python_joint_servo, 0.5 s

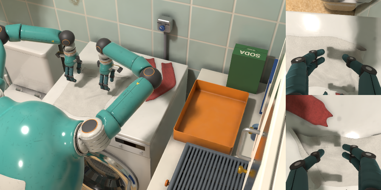R joints 118 51 -78 96 100 -89 -109, 511 -67 906, -1 0 -100, -100 -1 1, 46, tips 0 -32 146, 12 31 147, -12 30 147. L joints 129 60 -94 103 -73 78 67, 501 114 911, 1 -1 -100, 100 0 1, 44, tips 0 32 146, 12 -30 147, -12 -30 147. Torso joints 386. Base. Camera -609 -747 2181, 63 28 -72, 38 -92 -3
right.servo_j([2.068, 0.882, -1.364, 1.668, 1.739, -1.552, -1.908])
right.gripper.move(0.046)
right.move_thumb(0.000, -0.032, 0.146)
right.move_index(0.012, 0.031, 0.147)
right.move_middle(-0.012, 0.030, 0.147)
left.servo_j([2.251, 1.050, -1.638, 1.795, -1.275, 1.367, 1.173])
left.gripper.move(0.044)
left.move_thumb(0.000, 0.032, 0.146)
left.move_index(0.012, -0.030, 0.147)
left.move_middle(-0.012, -0.030, 0.147)
torso.move(0.386)
base.move(0.000, 0.000, 0.000)

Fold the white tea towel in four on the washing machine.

right.servo_j([2.021, 0.878, -1.385, 1.757, 1.678, -1.499, -1.786])
left.servo_j([2.187, 1.042, -1.660, 1.819, -1.341, 1.314, 1.144])
left.gripper.move(0.045)
left.move_thumb(0.000, 0.031, 0.145)
left.move_index(0.012, -0.031, 0.147)
